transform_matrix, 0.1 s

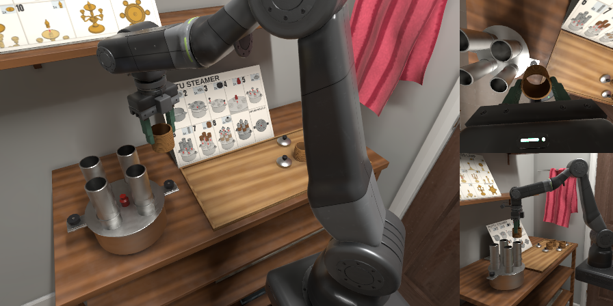R 495 282 289, 0 0 -100, 49 -87 0, 58. Base. Camera -124 322 703, 73 -27 -63, -35 -94 -1
matrix: 0.873 0.487 0.002 0.495 0.487 -0.873 -0.004 0.282 -0.001 0.005 -1.000 0.289; gripper: 0.058
base: 0.000 0.000 0.000

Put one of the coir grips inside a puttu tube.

matrix: 0.873 0.488 0.001 0.497 0.488 -0.873 0.001 0.332 0.001 -0.001 -1.000 0.307; gripper: 0.045
